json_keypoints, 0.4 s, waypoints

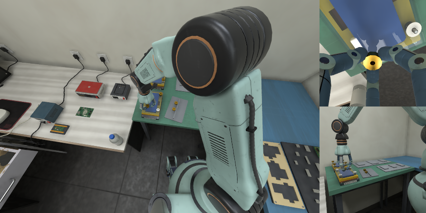R 378 285 908, 0 -1 -100, -92 -39 0, 18, tips 0 -16 146, 15 8 146, -16 9 146. Base. Camera 39 210 1503, 49 0 -87, -1 -100 0
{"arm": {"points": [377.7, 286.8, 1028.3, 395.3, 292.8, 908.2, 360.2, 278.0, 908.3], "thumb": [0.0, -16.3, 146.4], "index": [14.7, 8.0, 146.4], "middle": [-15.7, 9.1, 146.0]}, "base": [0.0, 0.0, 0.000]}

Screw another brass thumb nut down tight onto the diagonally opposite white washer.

{"arm": {"points": [380.3, 314.9, 1019.0, 390.3, 320.9, 899.0, 370.5, 308.8, 899.0], "thumb": [0.0, -6.3, 141.9], "index": [2.1, 1.8, 140.4], "middle": [-2.7, 1.6, 139.6]}}
